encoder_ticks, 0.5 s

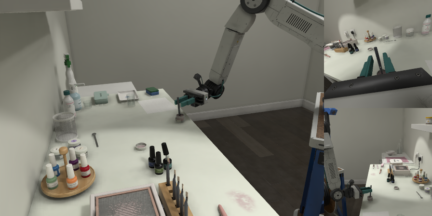R joints 4 54 108 103 82 17, 853 141 827, 33 94 -7, 94 -33 0, 28. Camera 358 1107 1222, 49 -80 -36, -86 -51 -3
2094,2663,3276,3225,2975,2246,28

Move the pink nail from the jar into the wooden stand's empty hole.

2073,2683,3259,3242,2955,2241,28
